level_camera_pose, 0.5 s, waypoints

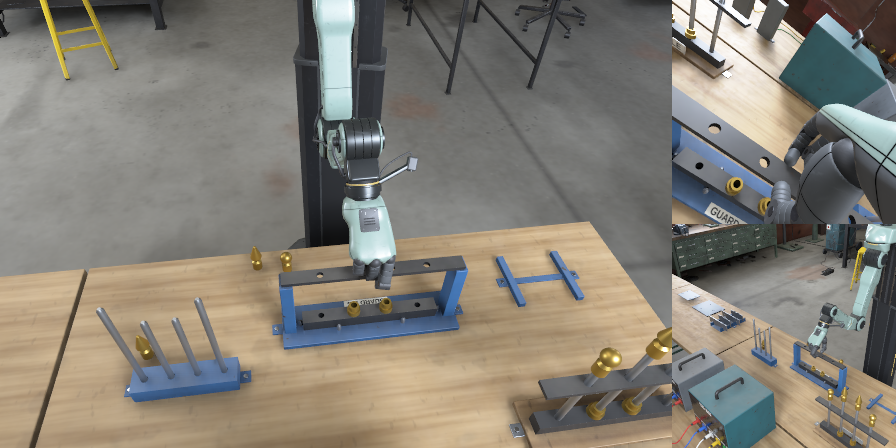R 81 710 564, 1 100 9, 12 8 -99, 11, tips 23 36 129, 23 79 131, 8 54 76, -13 51 67. Camera 881, 1 72 70, 100 -1 0
R520678391501600509512508401011t500500500i500500500m500500500r500500500

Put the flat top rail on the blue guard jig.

R520678391501600509512508401020t500493500i499506500m500500504r500499504
